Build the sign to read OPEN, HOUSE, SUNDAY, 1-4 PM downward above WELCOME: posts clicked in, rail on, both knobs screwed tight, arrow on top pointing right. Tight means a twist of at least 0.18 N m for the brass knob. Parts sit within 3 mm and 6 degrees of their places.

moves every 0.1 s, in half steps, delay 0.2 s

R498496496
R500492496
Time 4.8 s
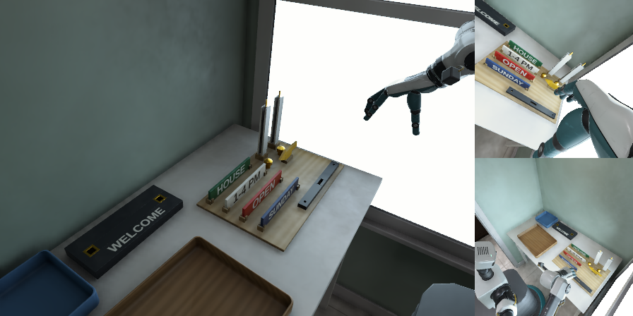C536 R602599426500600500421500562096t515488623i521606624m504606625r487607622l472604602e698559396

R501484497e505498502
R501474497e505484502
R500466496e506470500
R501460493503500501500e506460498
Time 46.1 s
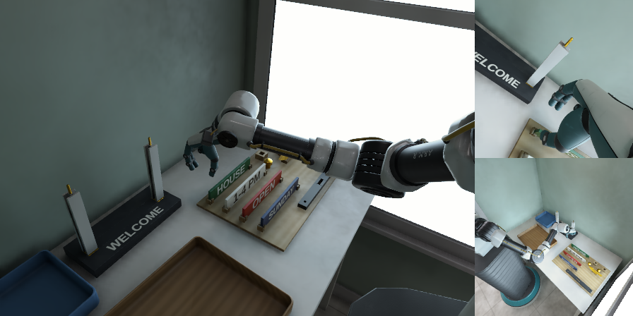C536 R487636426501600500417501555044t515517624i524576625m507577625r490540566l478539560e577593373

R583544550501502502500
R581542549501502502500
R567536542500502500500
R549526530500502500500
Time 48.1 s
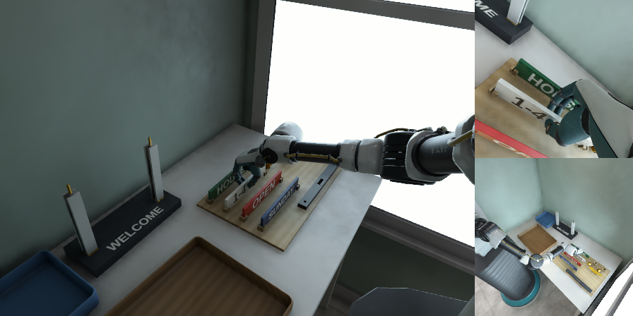C536 R516664445500600500418500557017t515533623i523565625m506565624r490540565l479539559e587589374

hold
Rt500506500i500495500m500494500
R500498496
Ri500495500m500494500
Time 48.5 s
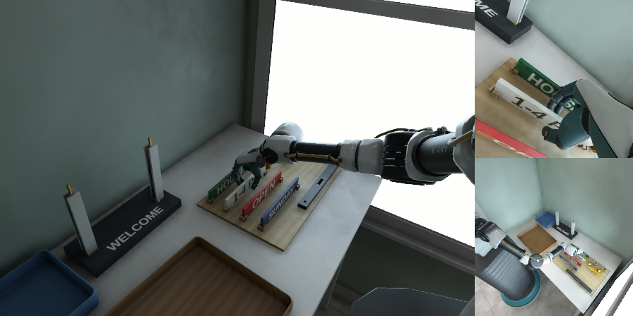C536 R516664445500600500418500557030t515524624i524569625m506569626r490540566l479539559e587589374

Rt500505500i500495500m500494500
R499496498t500504500i500495500m500494500
Rt500504500i500495500m500494499
Rt500504500i500495500m500495499
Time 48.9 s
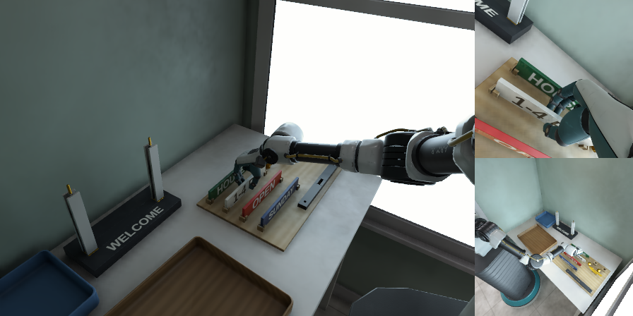C536 R516664444500600500418500557016t515531624i524563625m506561626r490540566l479539559e587589374

Rt500504500i500495500
Rt500501500i499499500m500499500
Rt501511496i498495498m500495497r500500499l500500499
Rt503526488i497489494m499488493r500500497l500500497
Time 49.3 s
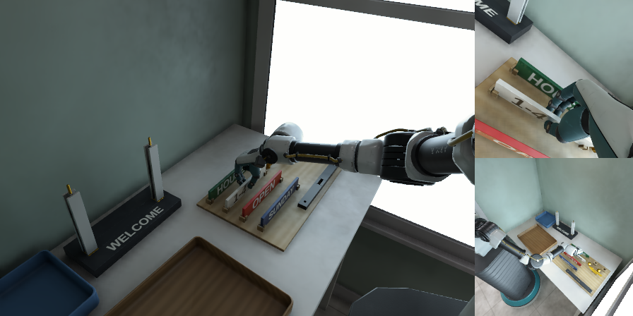C536 R516664445500600500418500557006t515535625i524557626m506557625r490540566l479539559e587589374

Rt504533483i497484493m499484491l501500497
Rt505533482i497483492m499483490r500500497
Rt506537478i497480490m499480488r500500497l501501498
Rl501499498
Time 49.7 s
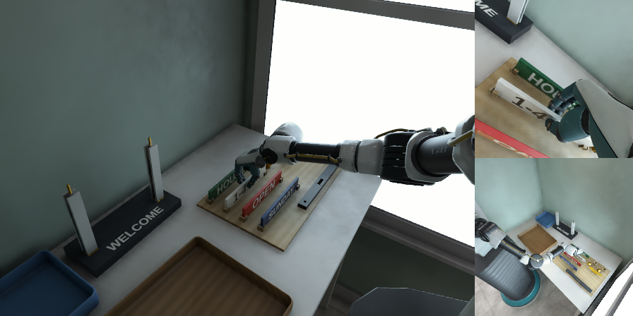C536 R516664445500600500418500557002t515539623i523556625m506556624r490540564l478539557e587589374

hold
hold
Rt506536479
hold
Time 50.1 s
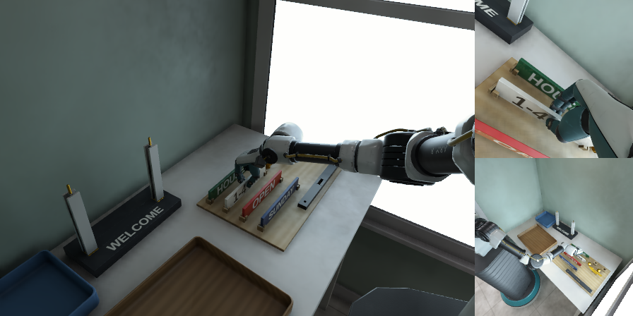C536 R516664445500600500418500557001t514540623i520556624m506556624r490540561l479539555e587589374

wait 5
R501482497
R498464496500500500500
R491440495
R479422491500502500500
R457414485500504500500
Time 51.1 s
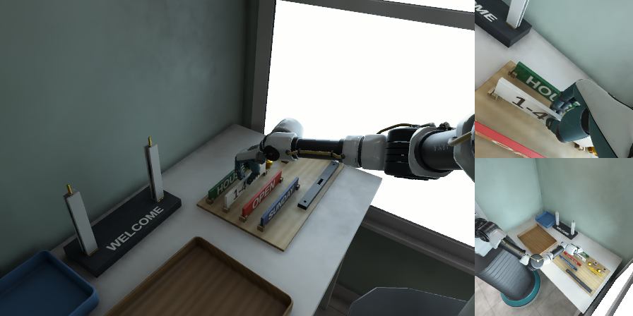C536 R515658444500600500418500557001t515540623i520556624m506555624r490540561l479539555e590585377

R440414479500506500500
R428414478500506500500
R424416477500506500500
R424418477500506500500
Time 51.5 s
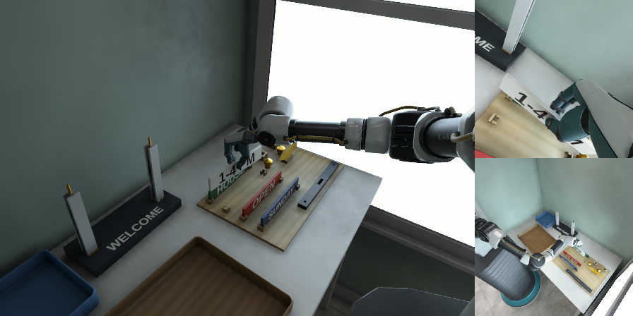C536 R504640441500600500420500560001t516539623i520557625m506555624r490540561l479539555e589580380

R424420477500506500500
R421422476500504500500
R418422475500506500500
R421424476500506500500
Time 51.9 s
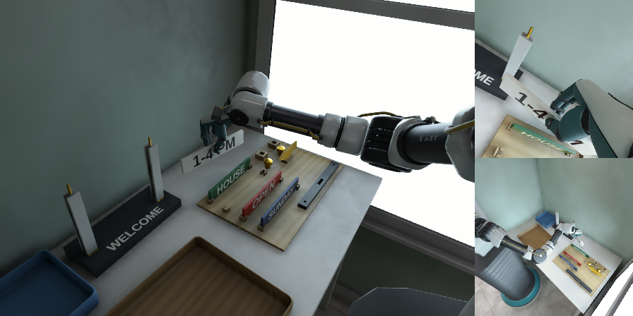C536 R489625437499600500422500563001t516539623i520557625m506555624r490540561l479539555e579584379

R420424474500506500500
R418428475500506500500
R418434475500506500500
R431456479502506499500
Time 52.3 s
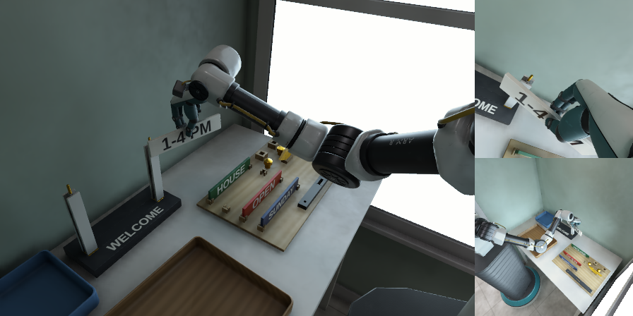C536 R469608432499600499426500567001t516539623i520557625m506555624r490540561l479539555e549588372

R449478482
R474492489
hold
hold
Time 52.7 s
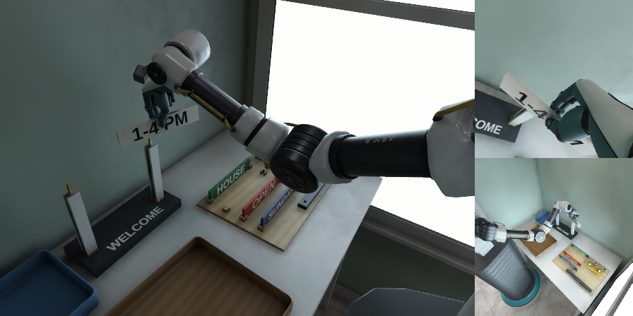C536 R457602429500600500428500569001t516539623i520557625m506555624r490540561l479539555e534584366

hold
B500500501
B499500511
B496500528
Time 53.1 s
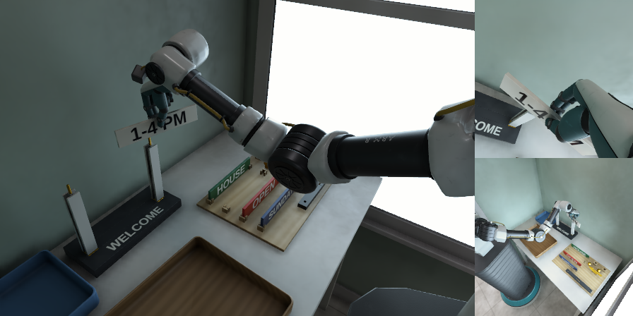C536 R458602429500600500428500569001t516539623i520557625m506555624r490540561l479539555e534584366

B494500544
B493500551
B493500547
B495500534
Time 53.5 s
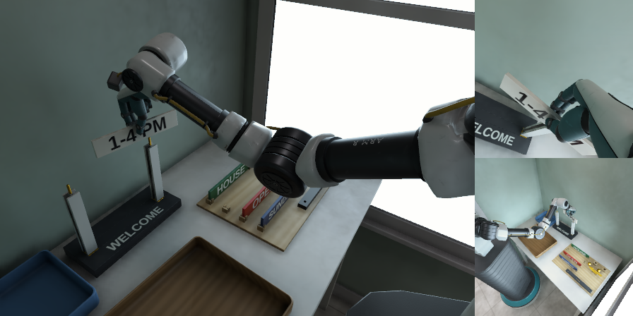C536 R442602415500600500420500560001t516539623i520557625m506555624r490540561l479539555e525584361

B498500515
hold
hold
hold
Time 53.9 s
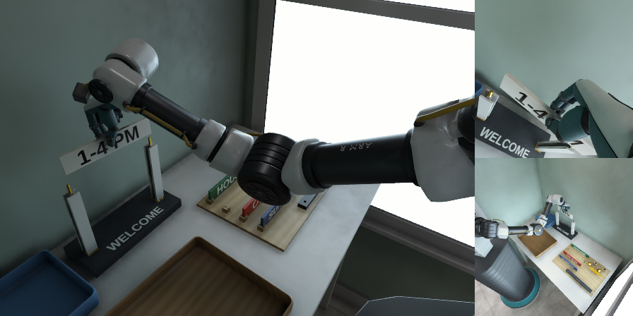C536 R434602407500600500417500555001t516539623i520557625m506555624r490540561l479539555e520584358

hold
hold
hold
hold
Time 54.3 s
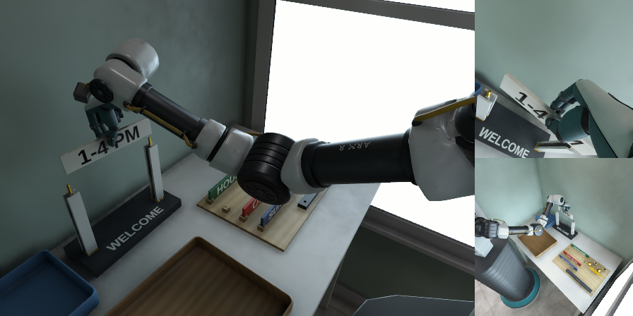C536 R434602407500600500417500555001t516539623i520557625m506555624r490540561l479539555e520584358

hold
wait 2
R503498497503492507500
R504500494508486514500
R506502493509482516500
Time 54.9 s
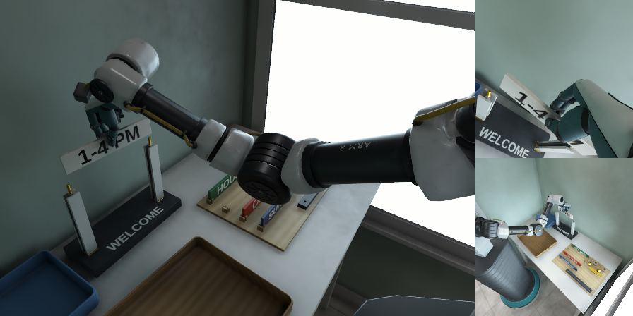C536 R434602407499600500416499555001t516539623i520557625m506555624r490540561l479539555e521585359

R503506492509484516500
R506518493509490518500
R510530492513496521500
R510532492515500520500
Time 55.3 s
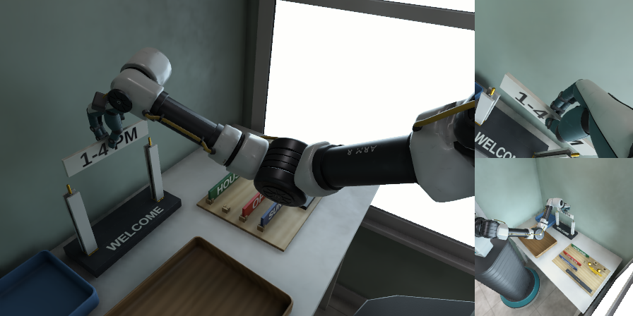C536 R434604406489599505412488545001t516539623i520557625m506555624r490540561l479539555e528589361

R510530492512500519500
R506522493507500512500
R505512496
R501506497
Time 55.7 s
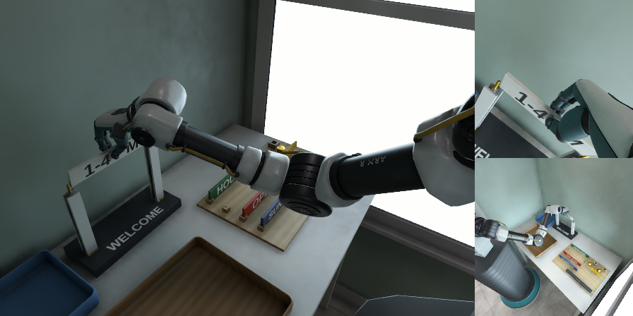C536 R435611405475596514414471542001t516539623i520557625m506555624r490540561l479539555e540596361

R501504497
R503500497
R505498496
R507496495
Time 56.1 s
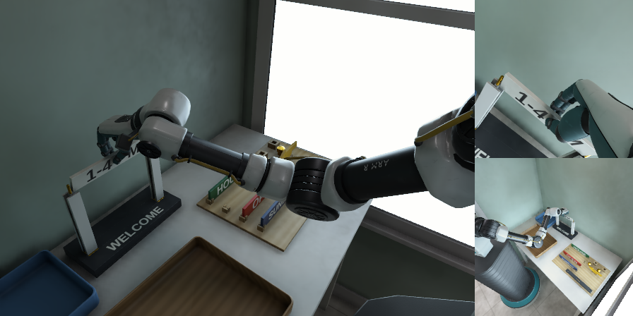C536 R435614405473595515414469541001t516539623i520557625m506555624r490540561l479539555e542598361

R505496496499500498500
R498498501493500488500
R493500505484500476500
R488500507480500472500
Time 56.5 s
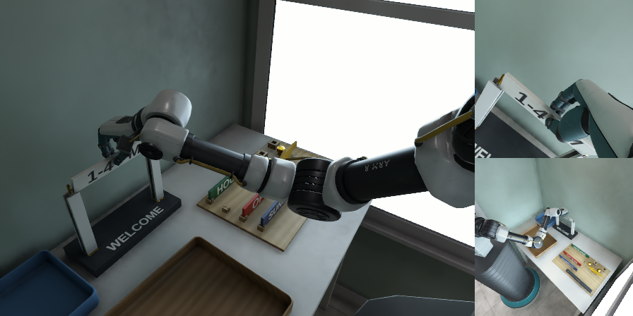C536 R436614405474596514414471541001t516539623i520557625m506555624r490540561l479539555e540597361

R489500505482500473500
R494502500489500483500
R499504498
R503502497
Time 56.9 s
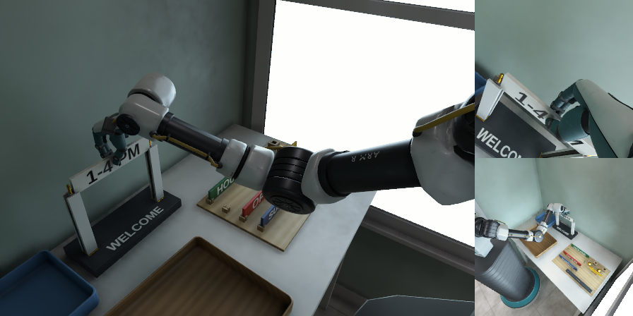C536 R434615406492600502410491544001t516539623i520557625m506555624r490540561l479539555e529591360

hold
R501496497
hold
hold
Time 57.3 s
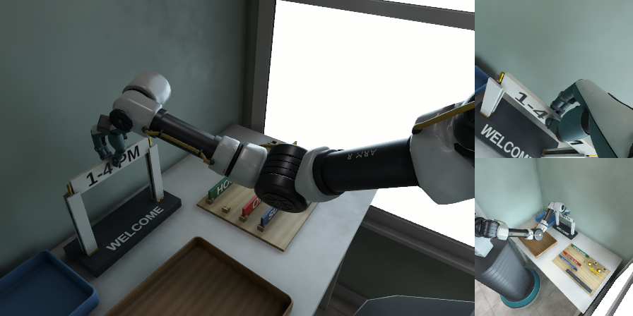C536 R434616406494600501410494544001t516539623i520557625m506555624r490540561l479539555e527590359

R501504497498500501500
R502518499496498502500
R504544498
R504566498
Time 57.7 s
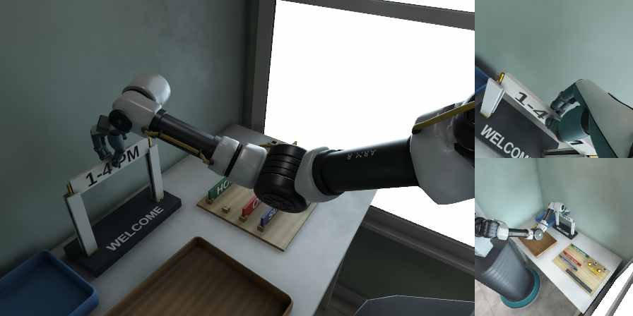C536 R433618406494600500410495544001t516539623i520557625m506555624r490540561l479539555e527590359

R503576497
R501576497
R501576497
R503576497
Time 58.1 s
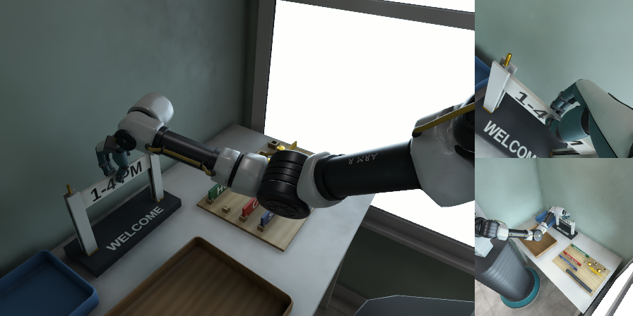C536 R434630406494600499410495543001t516539623i520557625m506555624r490540561l479539555e528593357

R504574498
R503574497
R501558497
R501538497
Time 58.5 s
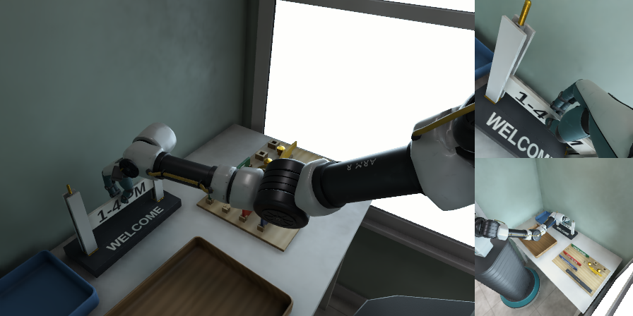C536 R434648406494600499410495543001t516539623i520557625m506555624r490540561l479539555e526594353

R503518497
R503508497
R504502498
hold
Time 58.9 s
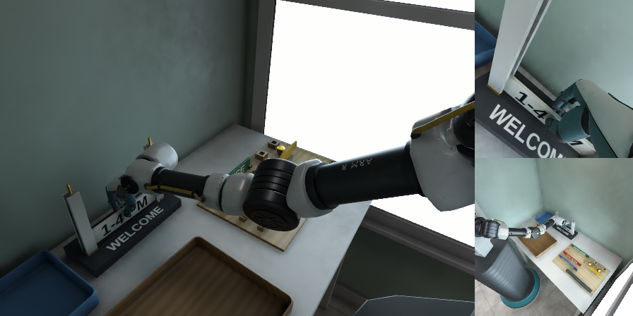C536 R434659406494600499410495543001t516539623i520557625m506555624r490540561l479539555e522592351

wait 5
R504496498t502520492i500489496m500490495
R504498498t499500500i500499500m500499500
Rt500498500i500502500m500502500
R506496498t500496500i499504500m499504500
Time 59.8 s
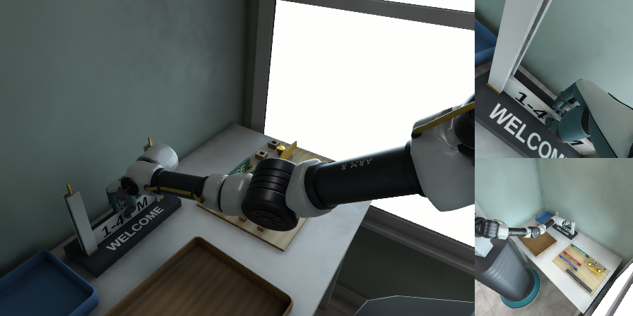C536 R434659406493600499410494543003t516538623i520557625m506555624r490540561l479539555e521592351

R503484497t499489500i500511500m500512500r500500501l500500501
R503466497t499485500i502515500m500514500r500500502l500500503
R507446495t499489501i502509501m501510501r500501504
R516440491500496500500t500495501i503502501l500500503
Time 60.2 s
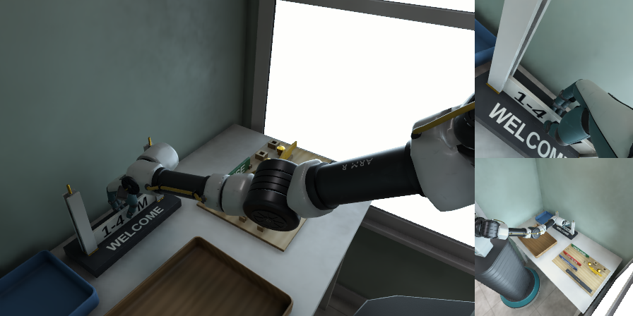C536 R434656406494600499410495543023t515528624i520567625m506566625r490540562l479539556e523593351

R543450483499490498500i503498500r500500502
R571466473501484497500r500500502
R588480468501480497500l500500501
R594488466498478496500
